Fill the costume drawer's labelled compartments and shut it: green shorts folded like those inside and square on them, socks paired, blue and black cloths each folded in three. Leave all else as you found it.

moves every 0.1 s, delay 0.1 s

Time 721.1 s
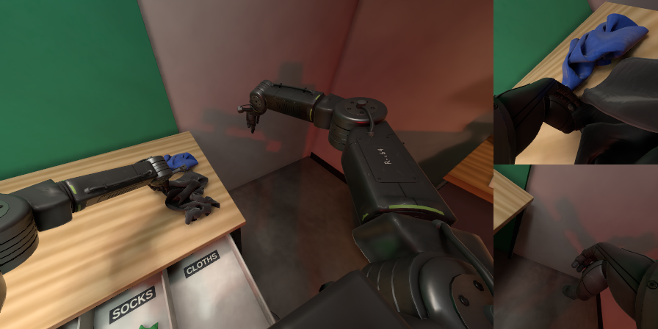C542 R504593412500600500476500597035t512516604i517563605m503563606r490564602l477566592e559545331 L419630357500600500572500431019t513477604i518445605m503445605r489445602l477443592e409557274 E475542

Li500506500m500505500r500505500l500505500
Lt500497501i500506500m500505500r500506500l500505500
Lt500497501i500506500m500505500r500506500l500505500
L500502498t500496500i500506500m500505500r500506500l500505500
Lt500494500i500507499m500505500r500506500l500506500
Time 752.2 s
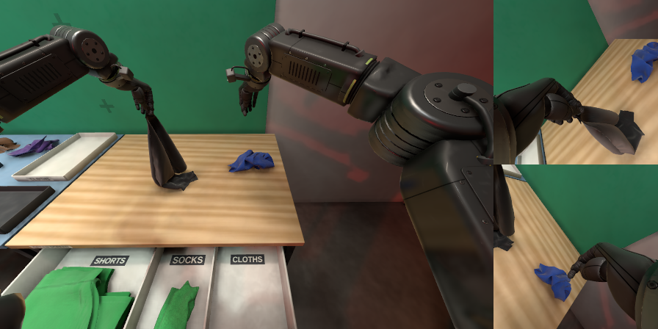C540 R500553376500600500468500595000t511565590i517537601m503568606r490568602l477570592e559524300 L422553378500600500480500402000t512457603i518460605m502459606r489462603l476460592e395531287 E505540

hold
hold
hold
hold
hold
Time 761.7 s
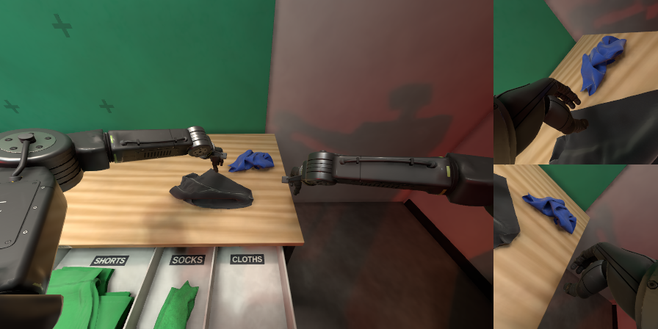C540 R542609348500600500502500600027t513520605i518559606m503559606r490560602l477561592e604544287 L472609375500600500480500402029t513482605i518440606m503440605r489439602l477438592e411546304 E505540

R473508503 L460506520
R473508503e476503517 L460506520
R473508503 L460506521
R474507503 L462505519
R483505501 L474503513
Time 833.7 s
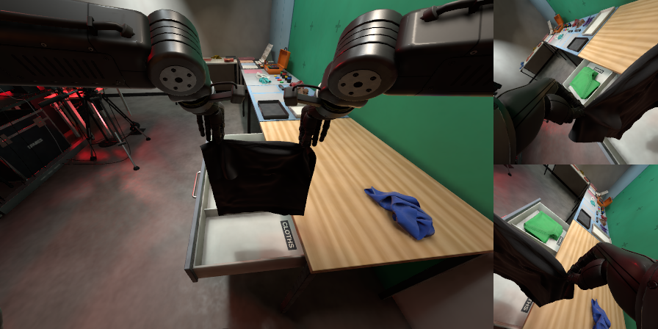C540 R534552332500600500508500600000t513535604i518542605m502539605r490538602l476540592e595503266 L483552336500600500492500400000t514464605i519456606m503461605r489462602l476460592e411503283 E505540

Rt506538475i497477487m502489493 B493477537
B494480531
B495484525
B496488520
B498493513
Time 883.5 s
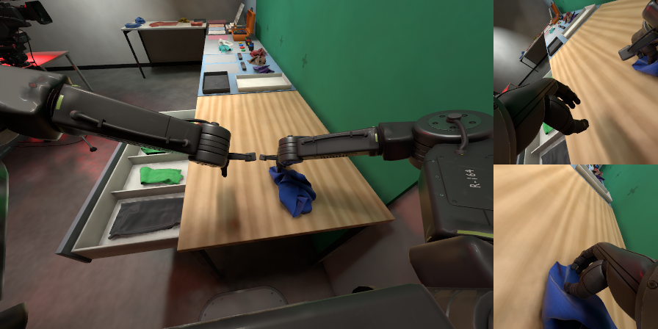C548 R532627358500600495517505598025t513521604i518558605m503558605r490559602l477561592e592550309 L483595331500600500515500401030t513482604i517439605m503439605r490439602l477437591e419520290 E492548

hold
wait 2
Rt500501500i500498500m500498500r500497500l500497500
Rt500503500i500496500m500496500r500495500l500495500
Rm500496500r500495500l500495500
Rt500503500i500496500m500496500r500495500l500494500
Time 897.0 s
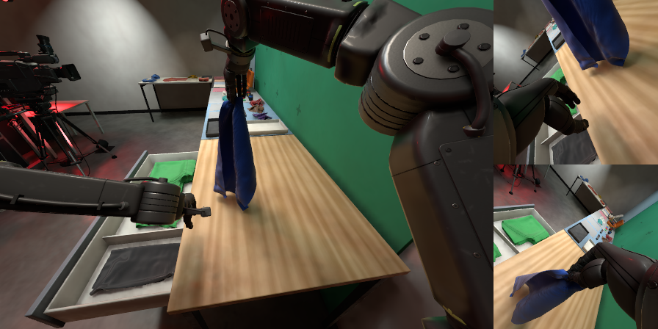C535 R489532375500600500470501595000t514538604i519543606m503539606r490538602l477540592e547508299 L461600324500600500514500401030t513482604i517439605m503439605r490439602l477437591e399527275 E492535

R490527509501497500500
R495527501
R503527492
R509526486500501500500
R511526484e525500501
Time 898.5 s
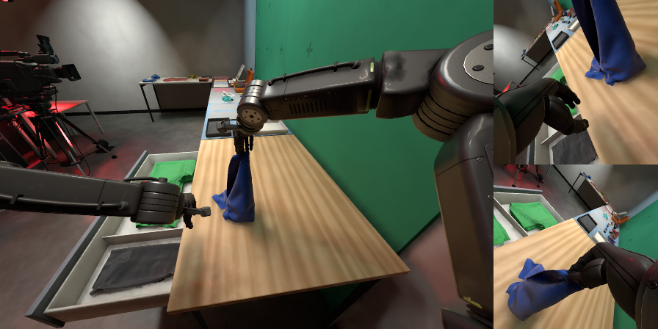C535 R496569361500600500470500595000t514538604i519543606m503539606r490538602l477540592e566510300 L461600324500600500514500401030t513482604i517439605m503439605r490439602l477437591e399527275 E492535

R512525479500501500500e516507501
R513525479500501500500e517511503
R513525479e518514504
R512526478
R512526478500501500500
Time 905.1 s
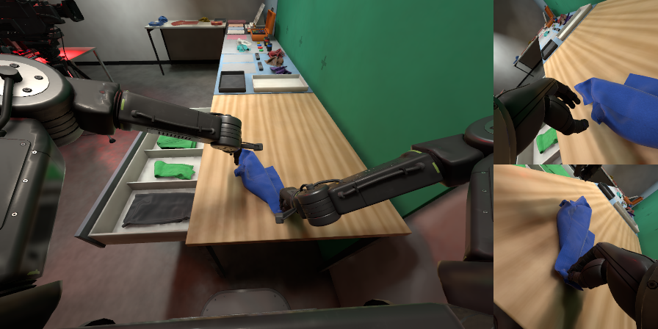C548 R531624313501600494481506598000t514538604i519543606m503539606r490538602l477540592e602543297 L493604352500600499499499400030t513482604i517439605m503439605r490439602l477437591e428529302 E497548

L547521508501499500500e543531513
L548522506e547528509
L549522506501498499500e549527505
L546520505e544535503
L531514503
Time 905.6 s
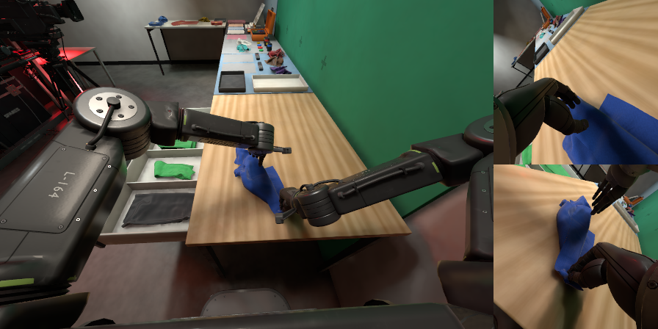C548 R531624313501600494481506598000t514538604i519543606m503539606r490538602l477540592e602543297 L512613358500600499500499400030t513482604i517439605m503439605r490439602l477437591e448542308 E497548

hold
hold
hold
hold
hold
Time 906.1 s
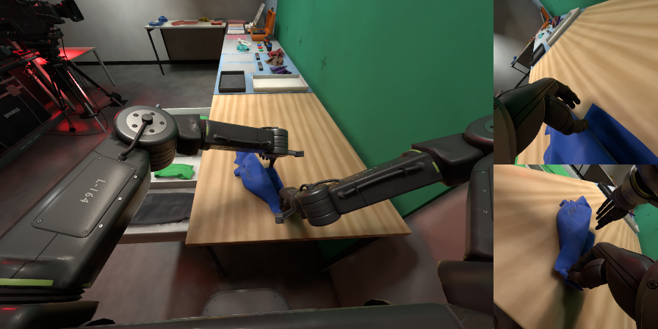C548 R531623313501600494481506598000t514538604i519543606m503539606r490538602l477540592e602543297 L522618359500600500501500400030t513482604i517439605m503439605r490439602l477437591e455549308 E497548

hold
hold
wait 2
L501504497
L503508495e503513501
L504511493e501518500
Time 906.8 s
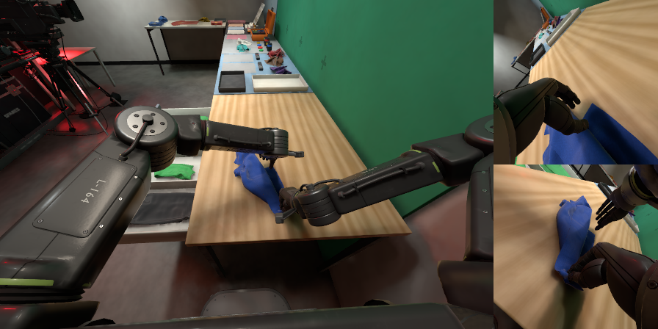C548 R531624313501600494481506598000t514538604i519543606m503539606r490538602l477540592e602543297 L523619359500600500501500400030t513482604i517439605m503439605r490439602l477437591e455549308 E497548

L504512492e502518500
L503513492e504516500
L503512493e502515499
L502511494e501515499
L501510496e501515499
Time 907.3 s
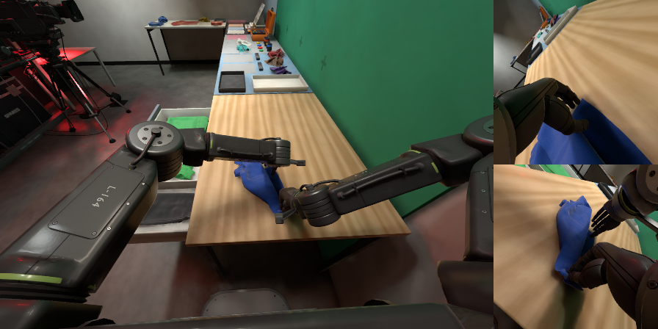C548 R531624313501600494481506598000t514538604i519543606m503539606r490538602l477540592e602543297 L525625356500600500501500400030t513482604i517439605m503439605r490439602l477437591e456556308 E497548

L500510497e501515499
L499509497e500514499
L499506498
hold
hold
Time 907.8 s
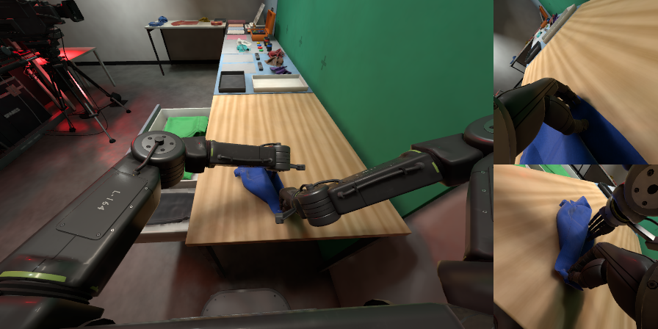C548 R531624313501600494481506598000t514538604i519543606m503539606r490538602l477540592e602543297 L525628355500600500501500400030t513482604i517439605m503439605r490439602l477437591e456562308 E497548

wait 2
Lt500495500i500505500m500504500r500505500l500506500
hold
Li500505500m500504500r500505500l500505500
Lt500496500i500505500m500504500r500505500l500505500
Lt500496500i500505500m500504500r500505500l500505500
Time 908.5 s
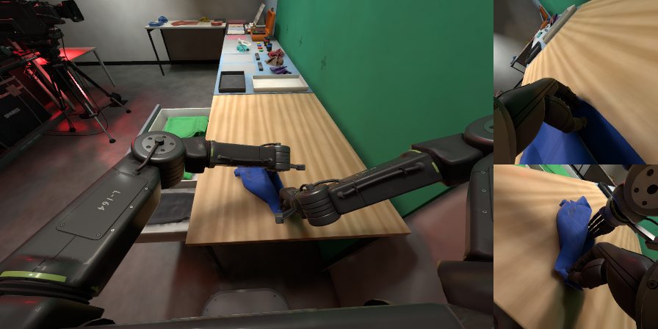C548 R531624313501600494481506598000t514538604i519543606m503539606r490538602l477540592e602543297 L525628356500600500501500400022t513478604i517443605m503443605r490445602l477443592e456562308 E497548

Lt500496500i500506500m500504500r500505500l500505500
Lt500496500i500506500m500504500r500506500l500505500
Lt500495500i500506500m500504500r500506500l500505500
Lt500495500i500506500m500505500r500506500l500505500
Lt500495500i500507500m500505500r500506500l500505500
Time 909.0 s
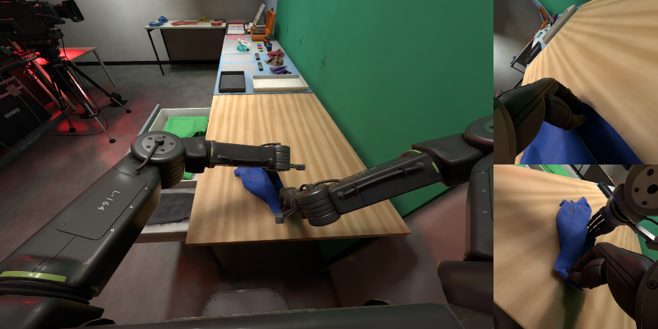C548 R531624313501600494481506598000t514538604i519543606m503539606r490538602l477540592e602543297 L525628356500600500501500400010t513473605i517450606m503449605r490453603l476451592e456562308 E497548

Lt500495500i500507500m500505500r500506500l500505500
Lt500495500i500507499m500505500r500506500l501505500
Lt500494500i500508498m500505500l501505500
Lt500493500m500505500
Lt500496499m500505500
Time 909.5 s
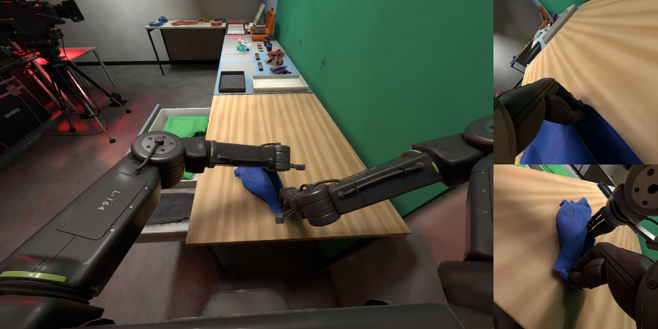C548 R531624313501600494481506598000t514538604i519543606m503539606r490538602l477540592e602543298 L525628355500600500501500400000t513467605i518457606m503457605r489461603l477459592e456562308 E497548

Lt501489497i499507498m500503499
Lt503474488i498516493m501506496
Lt505461477i497522488m501510494
Lt506458472i497525486m501511493
Lt506459473
hold
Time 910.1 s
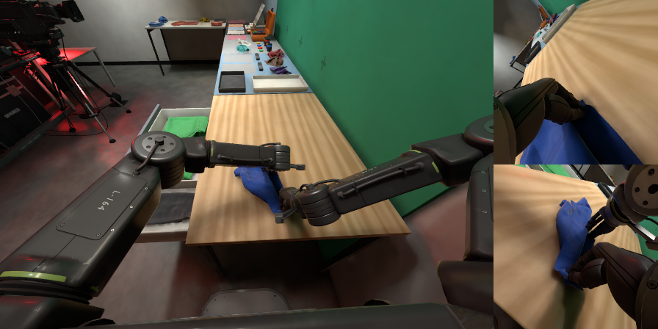C548 R531624313501600494481506598000t514538604i519543606m503539606r490538602l477540592e602543298 L525628355500600500501500400000t513465605i518457606m505459605r489462603l477460592e456562308 E497548

Li496525486
hold
hold
hold
hold
hold
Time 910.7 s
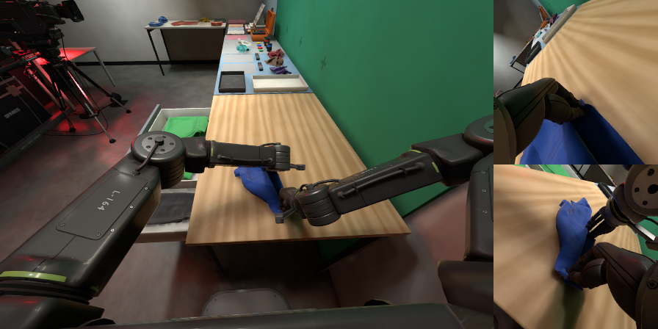C548 R531624313501600494481506598000t514538604i519543606m503539606r490538602l477540592e602543297 L525628355501600500501500400000t514463604i519456606m505461604r490462603l477460592e456562308 E497548

hold
hold
hold
hold
hold
hold
hold
hold
hold
hold
hold
hold
Lt505462474
hold
hold
hold
hold
hold
hold
hold
hold
hold
Lt504464475
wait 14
R500496503499500500500 L498497502
R501492506 L496492505e497503500
R501490508 L495487507e495503500
R500489508e505497496 L495485506e495502501
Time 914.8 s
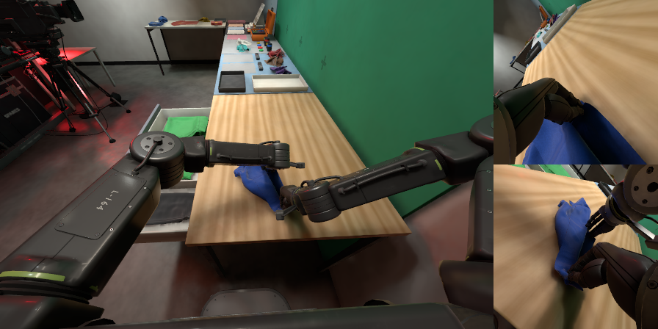C548 R531622315501600493481507598000t514538604i519543606m503539606r490538602l477540592e602542296 L524626356500600500501500400000t515461604i519454607m505461604r490462603l477460592e455562308 E497548

R500489508499500499500e506501495 L496484506e497500500
R501490508e506502495 L496484507e497500500
R502490508 L495484508
R501489509 L494485507500499500500
R501485512 L489482508500498500500e496488502
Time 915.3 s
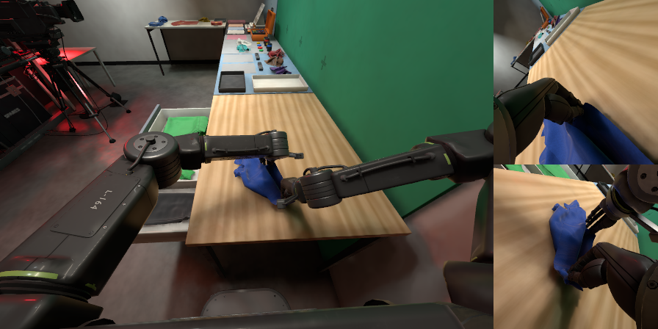C548 R532618319502600492481509598000t514538604i519543606m503539606r490538602l477540592e604541294 L523620360500600500501500400000t515461604i519454607m505461604r490462603l477460592e453562308 E497548

R502481515 L483478509501496500500e491478502
R502478516501499500500 L478476510501495500500e488477502
R502477517 L476475510500494500500e487478502
R502477517501498500500e501493495 L477475510500495500500e489478500
R503477517e503490493 L477475510500495500500e490474499
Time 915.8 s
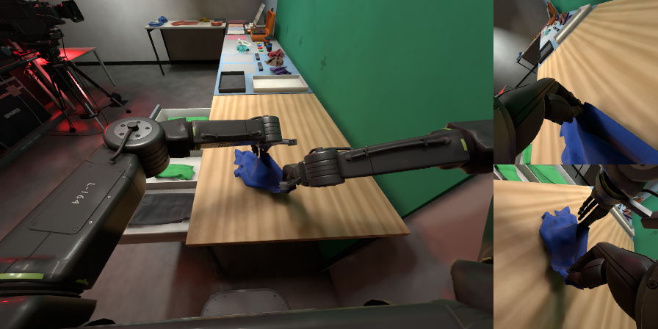C548 R533609326502600492480508598000t514538604i519544606m503539606r490539603l477540592e606537292 L515610365500600500508500400000t515460604i519454607m505461604r490462603l477460592e449554309 E497548

R503477517501498500500e502489493 L477475510500495500500e489476500
R503477516e500489495 L476475509500494500500e489481498
R501477517501500500500e499490497 L476475505500495500500e488479498
R500476519502501500500e497490499 L476475500500496500500e486475496
R500475520e496490500 L477475497500497500500e485472494
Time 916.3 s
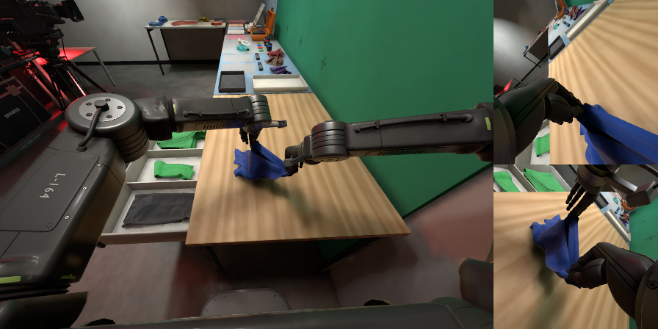C548 R534599335501600494478506597000t514538604i519544606m503540606r489539603l477540592e607531289 L505599368501600500516500401000t515460604i519454607m505461604r490462603l477460592e443543308 E497548

R500475519502501500500e496490500 L476474496500497501500e485472493
R500475520503501500500 L476474495500497501500e484476492
R499475520 L476474495500497501500e483481492
R499475520502501500500 L476475495500497500500e484480491
R500475520502502500500 L476475495500497500500e486476489
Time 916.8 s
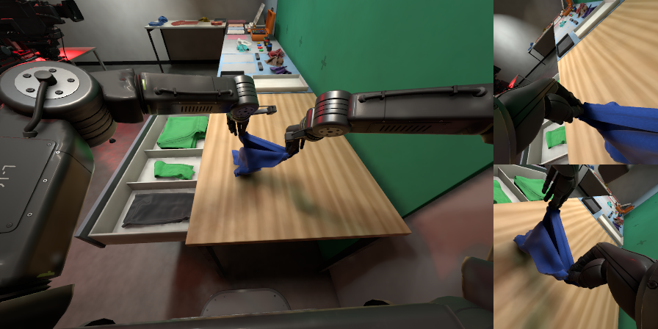C548 R534587345501600497479503598000t514538604i519544606m503540606r489540603l477540592e605527289 L495587366500600500520500402000t515460604i519454607m505462604r490462603l477460592e435531305 E497548

R500475520503502500500 L476475495500497500500e488474488
R501477519 L477476495500497501500e489475487
R501484512502501500500 L483483497e493483491
L491492498
hold
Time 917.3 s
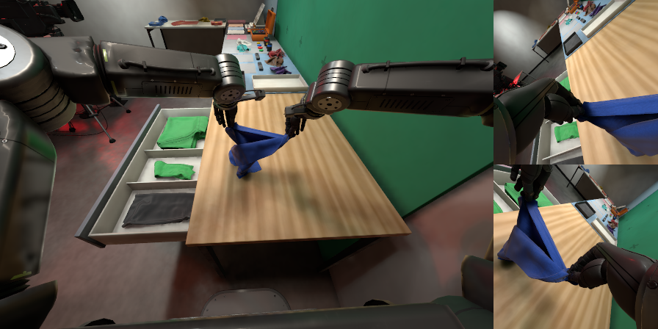C548 R533578353500600500481500598000t514538604i519544606m503541607r489539603l477540592e602523290 L487578365501600501524500403000t516460604i519454607m505463603r490462603l477460592e430520299 E497548

hold
R502501499
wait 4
R498491502 L499490497500502500500
R496481505 L500480495500504500500
R496473508 L499472496500505501500e500486492
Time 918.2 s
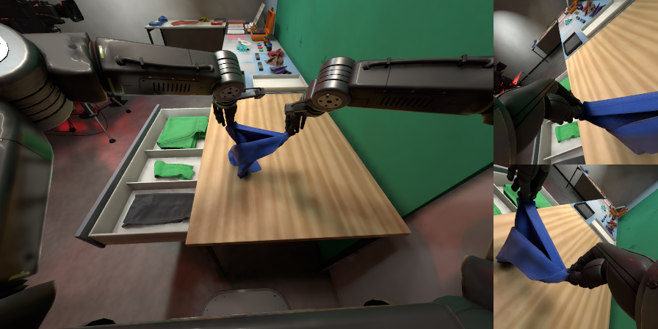C548 R533576354499600500481500598000t514538604i519544606m503541607r489539603l477540592e602523290 L487576364501600500523500403000t516460604i519454607m505463603r490462603l477460592e429519298 E497548

R497470509 L499469498500505501500e503482490
R498468510 L499468500500505500500m500506496e503483491
R499468510 L498468501500505500500e500488493
R499468510 L497469501500505500500e499492495
R499469510 L497469501500506500500e499494496
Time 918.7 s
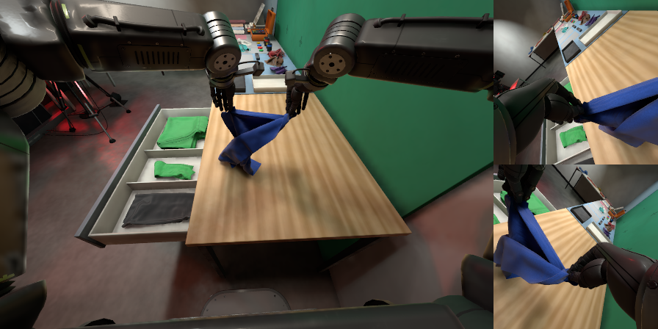C548 R532562359500600500481500598000t513538604i519544606m503541607r490539603l477540592e598519290 L487562364500600500515500401000t516459603i519453607m504464602r490462603l477460592e429512295 E497548

R499469510 L497468501500506500500e500493495
R499468510 L497468501500505500500e503490494
R499468509 L498468500500505500500e505487492
R499468509 L498468500500505500500e505489493
R499468509 L498468501501505500500e505492495
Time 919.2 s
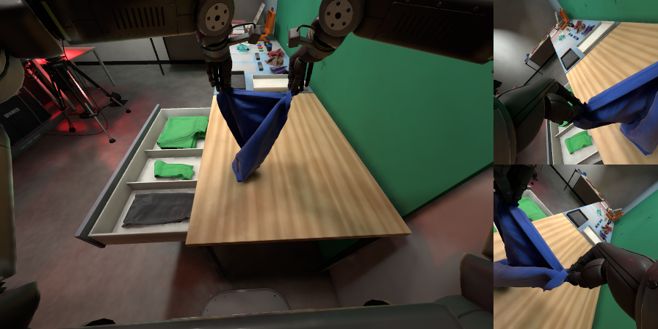C548 R532549363500600500481500598000t513538604i519544606m503541607r490539603l477540592e594514291 L486549365500600500507500400000t515458603i519453607m503465602r489462603l477460592e430508291 E497548

R499468510 L497468501501505500500e506491495
R499468510e482486502 L497469501500505500500t503467477e508490494
R499471509e481484500 L497470500500505500500e508491495
R499479505e486488499 L498480499
L498490499
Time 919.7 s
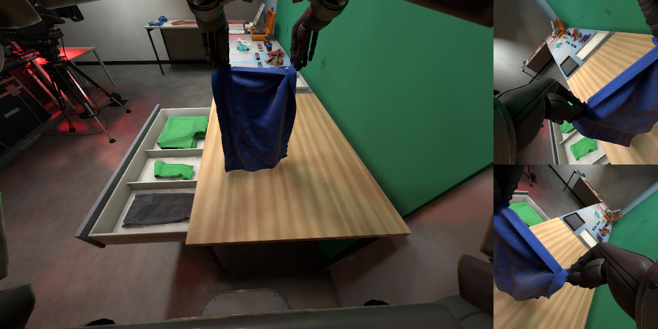C548 R531534368500600500481500598000t513538604i519544606m503541607r490539603l477540592e587509292 L485534366500600500499500400000t515457603i519451607m504465602r490462603l477460592e432503288 E497548

R500497500
hold
hold
hold
E500498
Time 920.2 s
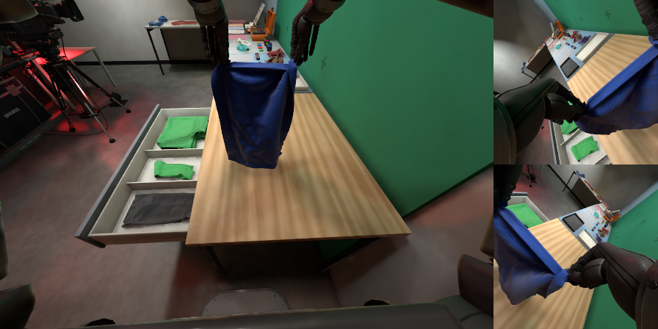C548 R531533369500600500481500598000t513538604i519544606m503541607r490539603l477540592e585507291 L485533366500600500498500400000t515456602i519451607m504469599r490462603l477460592e433502288 E497548

Lt504470478i495532484 E500486
E500471
E500465
hold
hold
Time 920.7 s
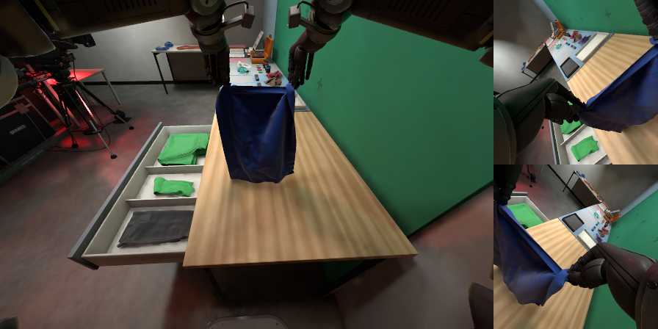C542 R531535368500600500481500598000t513538604i519544606m503541607r490539603l477540592e585509290 L485535365500600500498500400000t514455602i519450607m504469599r490462603l477460592e433504287 E497542

hold
hold
hold
hold
hold
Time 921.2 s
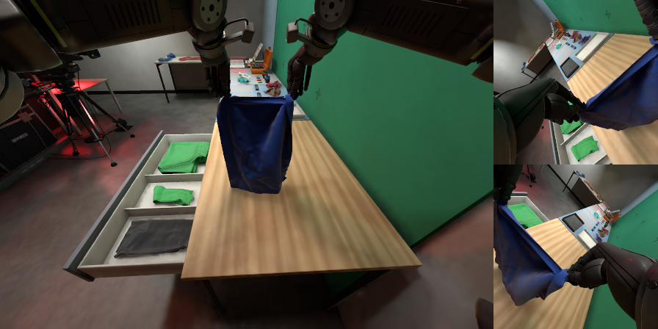C540 R531535368500600500481500598000t513538604i519544606m503541607r490539603l477540592e585510290 L485535365500600500498500400000t514455602i519450607m504469599r490462603l477460592e433505286 E497540

hold
hold
hold
hold
hold
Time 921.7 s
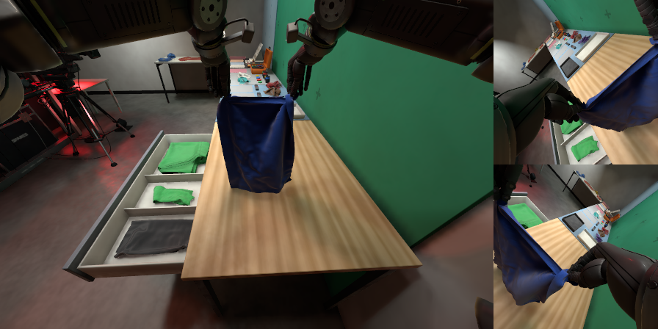C540 R531535368500600500481500598000t513538604i519544606m503541607r490539603l477540592e585510290 L485535365500600500498500400000t514455602i519450607m504469599r490462603l477460592e433505286 E497540

hold
hold
hold
hold
hold
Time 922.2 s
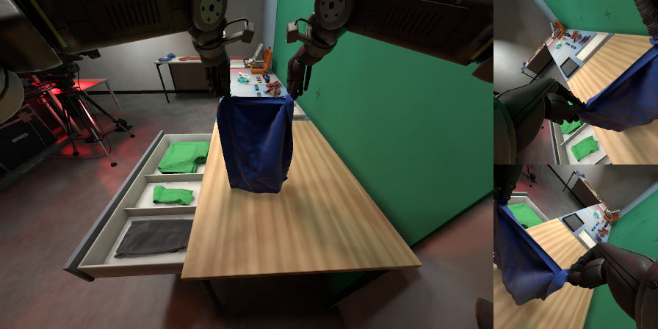C540 R531535368500600500481500598000t513538604i519544606m503541607r490539603l477540592e585510290 L485535365500600500498500400000t514455602i519450607m504469599r489462603l477460592e433505286 E497540

hold
hold
hold
hold
R498499500500493500500 L497499500500498500500
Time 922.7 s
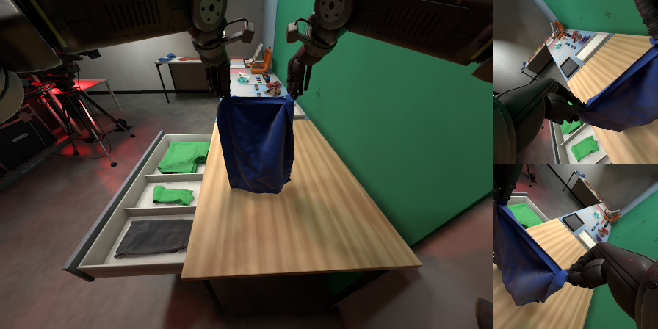C540 R531535368500600500481500598000t513538604i519544606m503541607r490539603l477540592e585510290 L485535365500600500498500400000t514455602i519450607m504469599r489462603l477460592e433505286 E497540

R496499502500486500500 L495499501500497500500
R494499503500482500500 L494499503500496500500
R494499503500481500500 L493499503500495500500e505498499
R494499503500480500500 L493499503500495500500e507496498
R494499502500480500500 L493498502500495500500e507496498
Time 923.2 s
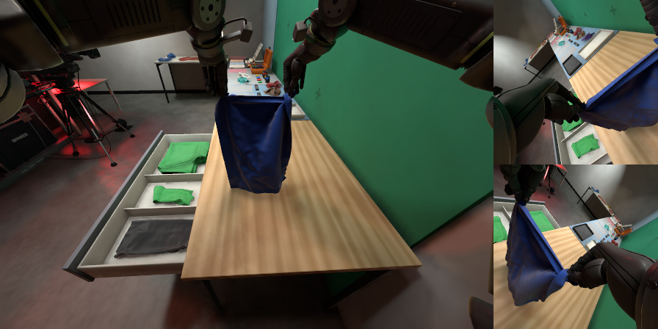C540 R529535369500600500460500592000t513538604i519544606m503541607r490539603l477540592e585513292 L483535366501600500503500400000t514455602i519450607m504469599r490462603l477460592e433505286 E497540

R494499502501480500500 L493497502500495500500
R494499502501480500500 L493498502500495501500
R494499503500480500500 L493499502500495501500
R494499503500480500500 L493499503501495500500
R493499503500480500500e485506511 L493498503501495500500
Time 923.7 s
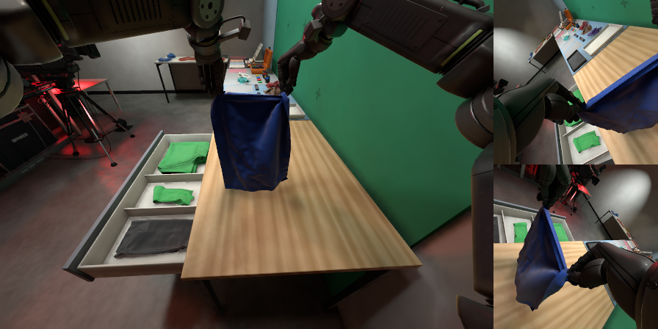C540 R527534371500600500434500575000t513538604i519544606m503541607r490538602l477540592e583517296 L481535368500600500511500401000t514455602i519450607m504469599r489462603l477460592e435503286 E497540

R493499502500480500500e483503510 L493498503500495500500
R493499502500480500500e480501509 L493498502500496500500
R494499502500481500500e478501509 L493499502500496500500
R496499501501486500500e483501506
Re490501504
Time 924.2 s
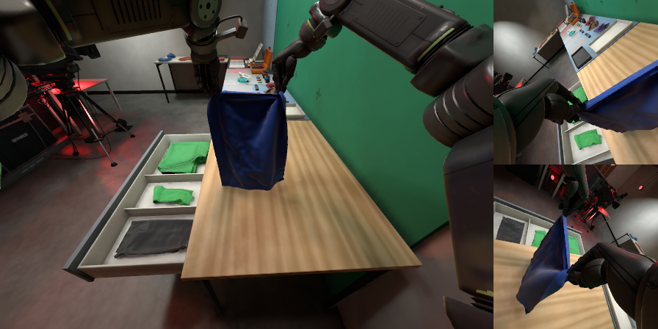C540 R524534372500600500416500554000t513539604i519544606m503541607r490538602l477540592e576518300 L478534369500600500517500401000t514455602i519450607m504469599r490462603l477460592e436504286 E497540

L499499498
hold
hold
hold
hold
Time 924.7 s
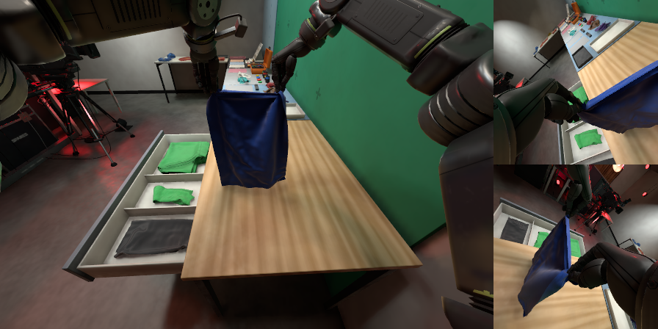C540 R524534372500600500413500549000t513539604i519544606m503542607r490538602l477540592e574518301 L478534369500600500518500402000t514455602i519450607m504469599r490462603l477460592e436504286 E497540

hold
hold
hold
hold
hold
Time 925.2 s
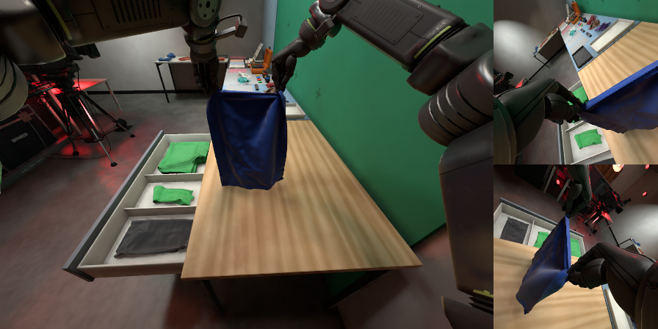C540 R524534372500600500413500549000t513539604i519544606m503542607r490538602l477540592e574518301 L478534369500600500518500402000t514455602i519450607m504469599r490462603l477460592e436504286 E497540

hold
hold
hold
hold
hold
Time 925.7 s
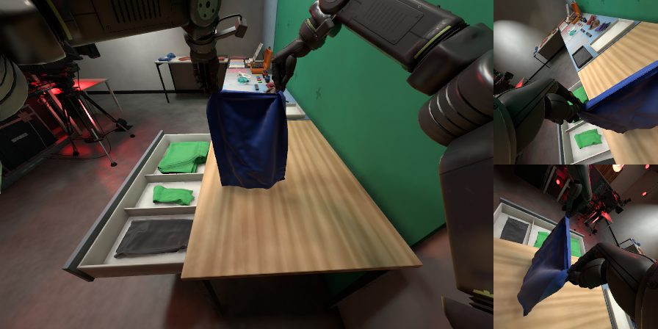C540 R524534372500600500413500549000t513539604i519544606m503542607r490538602l477540592e574518301 L478534369500600500518500402000t514455602i519450607m504469599r490462603l477460592e436504286 E497540

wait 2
R499499487500501499500 L499499487
R498499476500502499500 L498498476
R498498467500502500500 L497496467
R498498465500502500500 L498495465500501500500e483487482
R498498466500502500500 L498496466e485487481
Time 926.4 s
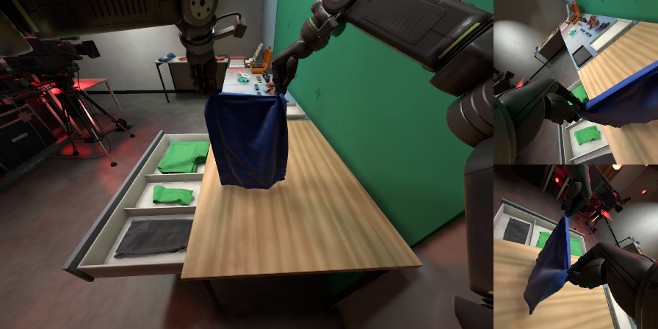C540 R523534365500600501414500551000t513539604i519544606m503542607r490538602l477540592e581517297 L477534362500600500518500402000t514455602i519450607m504469599r490462603l477460592e432501282 E497540

R498499467499502500500 L498497467e488486479
R498500467499502500500 L497497467e490486477
R498499466499502500500 L497497467500501500500e490487477
R498499466500502500500 L497497466e489490479
R498499466500502500500 L497497466499501500500e488493481
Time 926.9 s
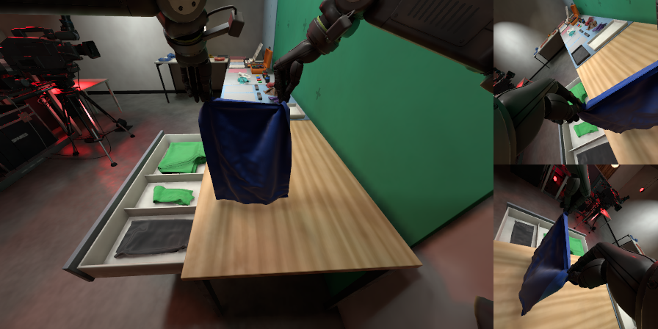C540 R523534352500600500415500553000t513539604i519544606m503542607r490538602l477540592e591515290 L477533349500600501517501401000t514455602i519450607m504469599r490462603l477460592e426494272 E497540

R498499466500502500500 L497497467
R498499467499502500500e513495485 L498497468499501501500
R499499467499503500500 L499498468
R500500467499504500500 L500498467
R501500467500504500500 L501499467500500500500
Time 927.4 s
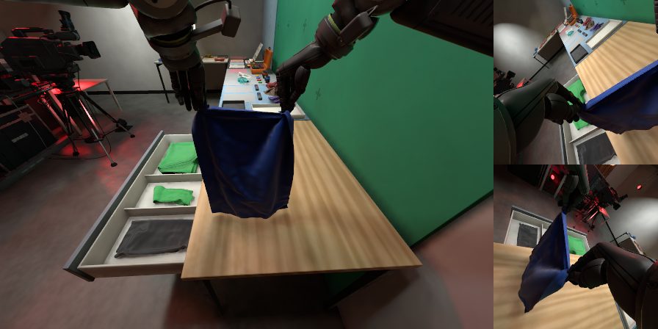C540 R522534336500600500418500557000t513539604i519544606m503541607r490538602l477540592e598513283 L477532333500600500515500401000t514455602i519450607m504469599r490462603l477460592e420491263 E497540

R501499467500505500500 L501499468
R501499467500505500500 L501499468e493496483
R501500468499505500500 L501499468e494496482
R501500468499504500500e509496483 L501499468e494497483
R502500468499504500500 L501500469e494498484
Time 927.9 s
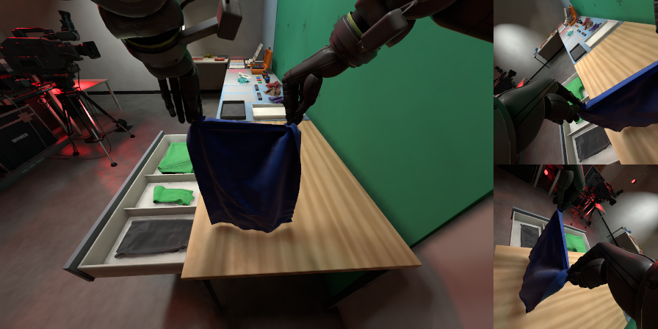C540 R523534322500600500423500563000t513539604i519544606m503541607r490538602l477540592e604513276 L477532319500600501515501401000t514455602i519450607m504469599r490462603l477460592e416490255 E497540

R501501471500504499500 L500501472
R501502475500505499500 L500502475
R501503478500505500500 L500503478
R501505481499504500500 L501505481
R500511492 L500511492e496503504
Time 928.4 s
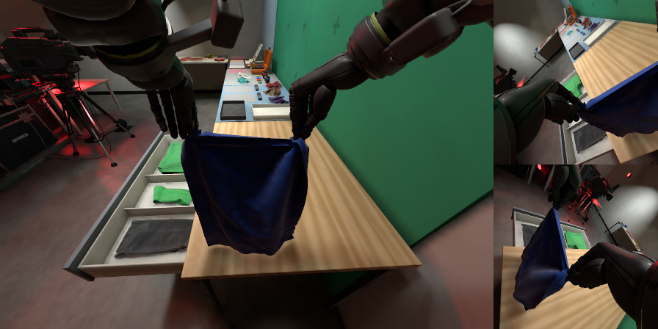C540 R523534311500600501427499569000t513539604i519544606m503541607r490538602l477540592e608512269 L478533308500600501515501401000t514455602i519450607m504469599r490462603l477460592e414489249 E497540

R500517504 L499517505e498504511
R499521514 L498521514
R499523518 L498522517
R499522519 L498523519
R499522520501501500500 L499522520
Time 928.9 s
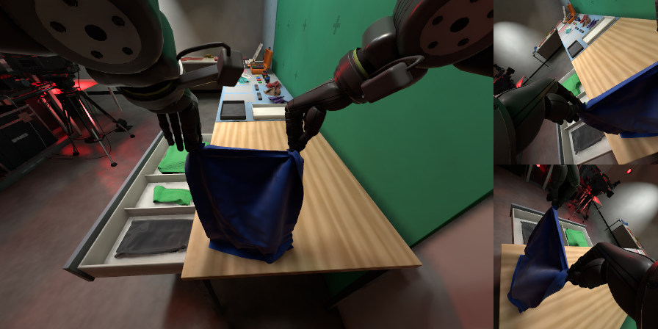C540 R523543314500600499428500570000t513539604i519544606m503541607r490538602l477540592e609514271 L478541311500600500515500401000t514455602i519450607m504469599r489462603l477460592e413490252 E497540

R499522521 L498522522
R499522523e495504511 L498522523
R499523524 L498522523
R498521522500501500500 L498521522e506505516
R499514514 L498514515e505503511
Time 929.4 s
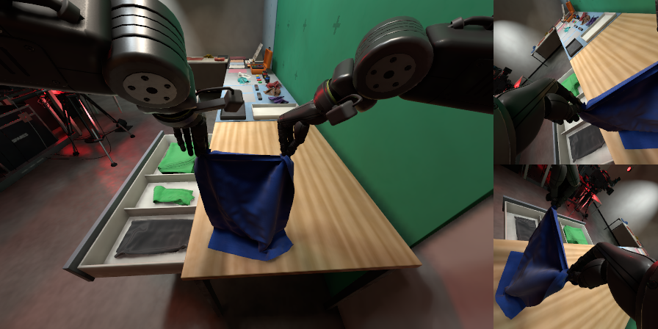C540 R523553324500600500429500570000t513539604i519544606m503541607r490538602l477540592e607517276 L477551321500600500515500401000t514455602i519450608m504469599r489462603l477460592e415493261 E497540

R500507506
hold
hold
L499500499
hold
